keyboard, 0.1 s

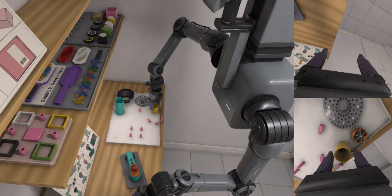R 97 1116 1155, 0 100 1, 62 0 78, 61. L -10 971 398, -46 88 -12, 13 -6 -99, 94. Base. Camera 1175, 3 67 74, 100 -4 0

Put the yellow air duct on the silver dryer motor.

R> f5
